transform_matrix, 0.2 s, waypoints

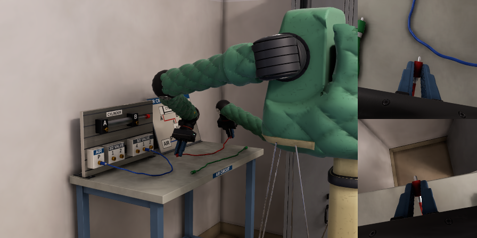R 709 -855 858, -1 -50 -87, -100 2 0, 13. L 731 -283 864, 5 49 -87, 100 -9 0, 13. Base. Camera -378 1593 1381, 50 -85 -16, -86 -51 0
right matrix: -0.021 -1.000 -0.010 0.709 -0.867 0.023 -0.499 -0.855 0.499 -0.001 -0.867 0.858; gripper: 0.013
left matrix: 0.081 0.996 0.047 0.731 0.865 -0.094 0.494 -0.283 0.496 0.001 -0.868 0.864; gripper: 0.013
base: 0.000 0.000 0.000

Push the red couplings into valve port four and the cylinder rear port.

right matrix: -0.017 -1.000 -0.009 0.710 -0.867 0.019 -0.498 -0.846 0.498 -0.001 -0.867 0.868; gripper: 0.000
left matrix: 0.088 0.995 0.051 0.733 0.863 -0.102 0.494 -0.279 0.497 0.001 -0.868 0.874; gripper: 0.000
